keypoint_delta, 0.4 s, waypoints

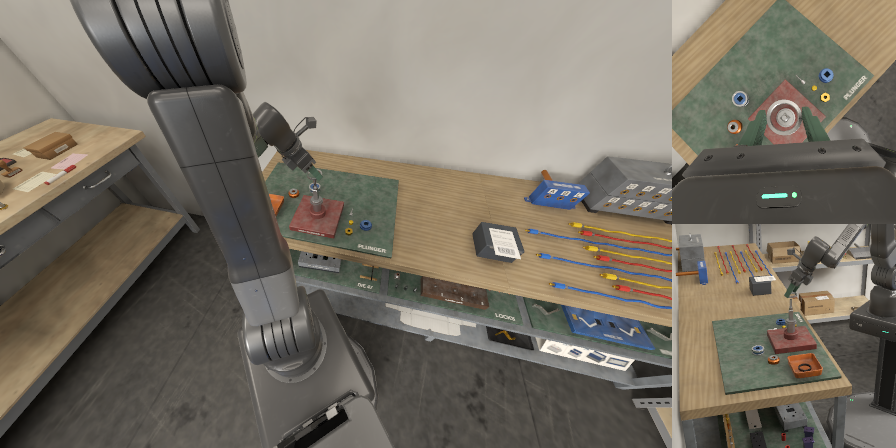R -73 463 604, 41 87 28, 56 0 -83, 51. Base. Camera 708, 0 77 63, 100 0 0

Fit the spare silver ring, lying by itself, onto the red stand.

R499547500503500496498500503 B500500500
